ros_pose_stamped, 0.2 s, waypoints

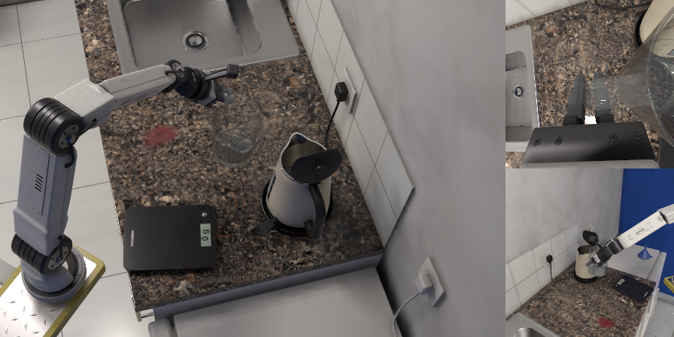R 630 -128 254, 57 -44 -69, -72 -68 -16, 10. Camera -251 -624 1591, 47 22 -85, 50 -87 5
pose: {position: {x: 0.6297, y: -0.1284, z: 0.2539}, orientation: {x: 0.832, y: -0.392, z: 0.383, w: 0.087}}
gripper: {position: 0.0095}

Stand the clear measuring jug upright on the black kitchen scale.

pose: {position: {x: 0.6005, y: -0.1300, z: 0.2339}, orientation: {x: 0.806, y: -0.444, z: 0.363, w: 0.149}}
gripper: {position: 0.0000}
